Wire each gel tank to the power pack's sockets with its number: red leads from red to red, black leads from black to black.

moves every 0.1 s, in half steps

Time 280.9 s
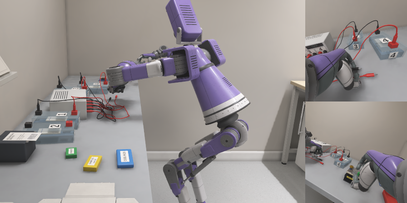C516 R483590803462583458414452484010t517529607i518565608m507544574r490540566e586578798 L447618716489591539597500526010t517471607i518435608m507457574r490460566e458573631

L501508526500504500500e497500521
L500520550500506500500e497506546
L500534558500506500500e499514549
L497544546500506500500
L496542527
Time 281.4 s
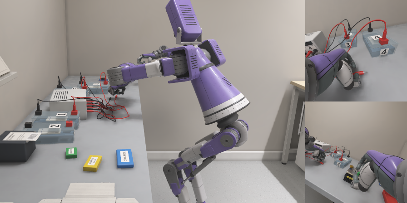C516 R483590804462583459414452484010t517529607i518565608m507544574r490540566e586578798 L447624726491591539598500522010t517471607i518435608m507457574r490460566e458576639

L501534512
L501518502
hold
hold
hold
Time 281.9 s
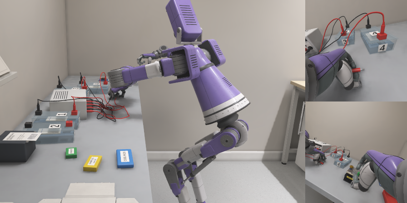C516 R483590803462583459414452484010t517529607i518565608m507544574r490540566e586578798 L447629727491591540598500521010t518471607i518435608m507457574r490460566e459578640

R527494511501498487500 Lt500495500i500505500
R553490522501496473500 L500502500
R568484529503496464500 Li500505500
R569486528503494462500 Li501505500
R569486528503494462500 Li501505500
